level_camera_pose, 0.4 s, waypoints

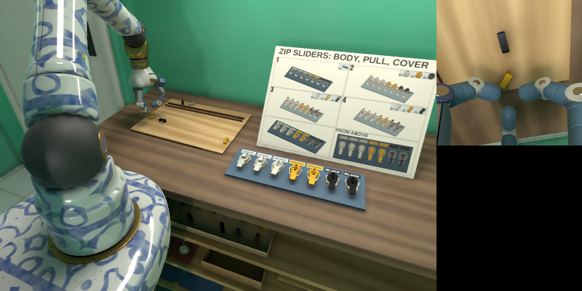R -253 448 885, 1 100 1, -92 1 -39, 24, tips 0 -20 133, 17 10 133, -18 10 133. Base. Camera 496, -1 57 82, 100 2 0
R437612471501600501408501461024t500500500i500500500m500500500 B500500500

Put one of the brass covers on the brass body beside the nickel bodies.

R437620471500600500408500460024
